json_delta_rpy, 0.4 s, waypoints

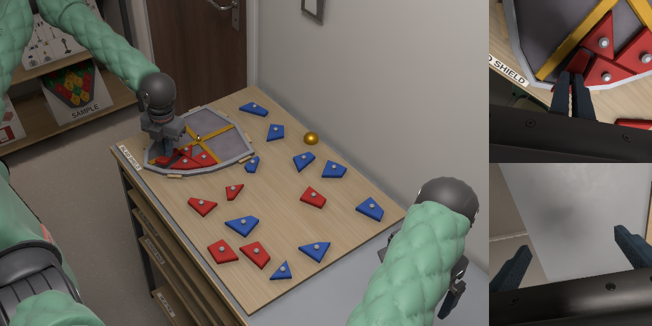R 622 -582 271, 0 0 -100, 0 100 0, 110. L 545 174 64, 0 0 -100, 48 -88 0, 6. Base. Camera 82 -834 1084, 42 58 -70, 81 -59 -1

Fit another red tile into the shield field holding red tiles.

{"right": {"position": {"x": -1.0, "y": 0.5, "z": 0.9}}, "left": {"position": {"x": 0.6, "y": 0.9, "z": -2.4}, "rotation": {"roll": 0.0, "pitch": 0.0, "yaw": 1.0}, "grip": 0.00}}
